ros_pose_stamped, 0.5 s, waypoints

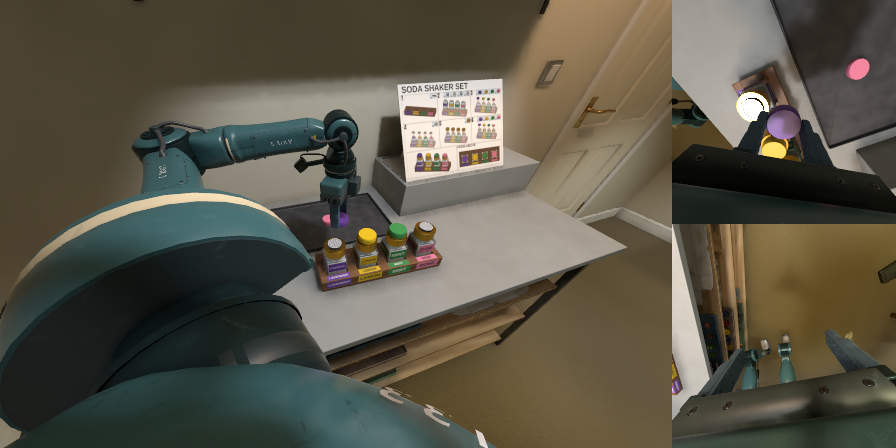R 516 -220 280, 0 0 -100, 0 -100 0, 110. L 348 419 166, 1 0 -100, 84 54 1, 44. Base. Head 54 40. Camera 80 68 510, 45 62 -64, 81 -59 0
right_pose: {position: {x: 0.5163, y: -0.2197, z: 0.2798}, orientation: {x: -1.000, y: 0.000, z: 0.000, w: 0.000}}
right_gripper: {position: 0.1100}
left_pose: {position: {x: 0.3475, y: 0.4185, z: 0.1658}, orientation: {x: 0.481, y: 0.877, z: 0.002, w: 0.003}}
left_gripper: {position: 0.0444}
base: {forward: 0.0000, left: 0.0000, turn_left: 0.000}
head: {pan: 0.937, tilt: 0.697}

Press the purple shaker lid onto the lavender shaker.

right_pose: {position: {x: 0.5161, y: -0.2196, z: 0.2800}, orientation: {x: -1.000, y: 0.000, z: 0.000, w: 0.000}}
left_pose: {position: {x: 0.2932, y: 0.4078, z: 0.1528}, orientation: {x: 0.460, y: 0.888, z: -0.006, w: 0.003}}
left_gripper: {position: 0.0349}
head: {pan: 0.934, tilt: 0.697}
